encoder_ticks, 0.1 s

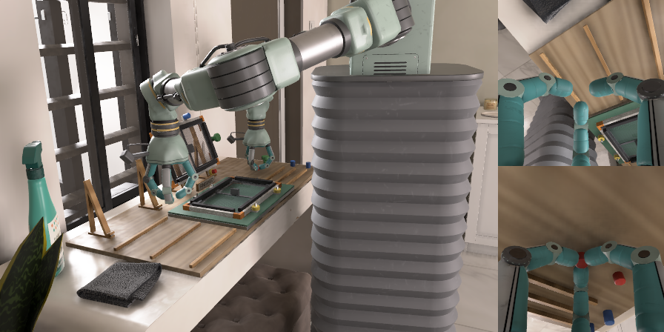R joints 72 54 -116 99 -127 62 -39, 414 -337 22, 0 0 -100, -23 -97 0, 9, tips 0 -12 131, 11 7 132, -11 7 132. L joints 68 52 -83 98 105 -98 -118, 487 305 143, 0 0 -100, 97 -25 0, 22, tips 0 19 133, 16 -10 133, -17 -10 133. Torso joints 495. Base. Camera 114 1224 504, 20 -94 -28, -98 -20 -3
2868,2664,733,3176,600,2756,1600,9,0,-12,131,11,7,132,-11,7,132,2822,2635,1104,3164,3240,933,706,22,0,19,133,16,-10,133,-17,-10,133,495,0,0,2048

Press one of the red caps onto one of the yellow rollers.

2904,2669,734,3233,585,2803,1624,12,0,8,115,-15,-9,104,15,-9,104,2821,2636,1105,3164,3240,933,706,22,0,19,133,17,-10,133,-17,-10,133,495,0,0,2048
